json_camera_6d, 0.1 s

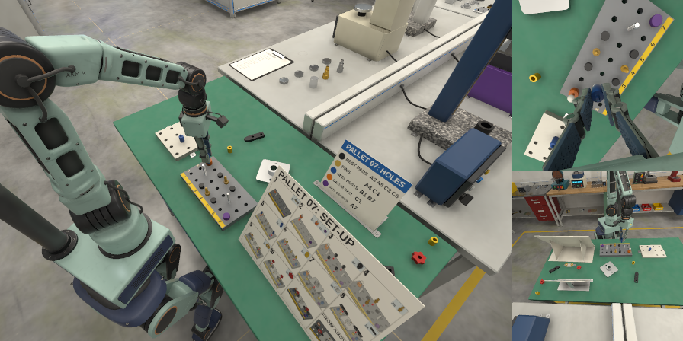R -165 -54 877, 1 63 78, -12 77 -62, 19. Base. Camera 1655, -2 -64 -77
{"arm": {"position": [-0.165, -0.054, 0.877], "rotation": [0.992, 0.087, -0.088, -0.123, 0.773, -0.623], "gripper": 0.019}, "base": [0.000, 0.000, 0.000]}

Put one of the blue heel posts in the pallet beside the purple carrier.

{"arm": {"position": [-0.134, -0.018, 0.849], "rotation": [0.992, 0.082, -0.091, -0.122, 0.768, -0.629], "gripper": 0.000}, "base": [0.000, 0.000, 0.000]}
